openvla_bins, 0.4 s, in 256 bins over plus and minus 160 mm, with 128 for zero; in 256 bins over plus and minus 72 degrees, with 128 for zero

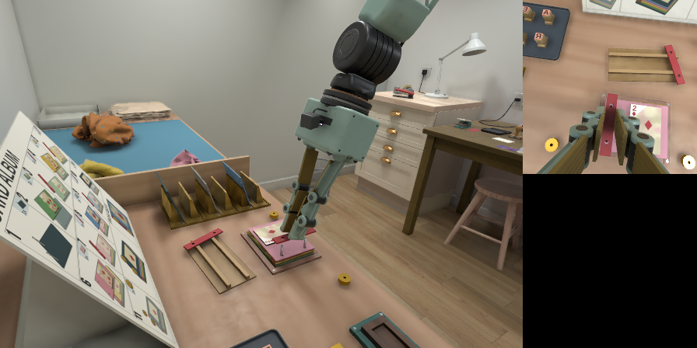R 67 102 601, -34 91 22, -48 -37 80, 16. Base. Camera 1218, 3 -92 -40

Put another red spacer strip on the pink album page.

128 130 129 128 128 128 19 128 128 128
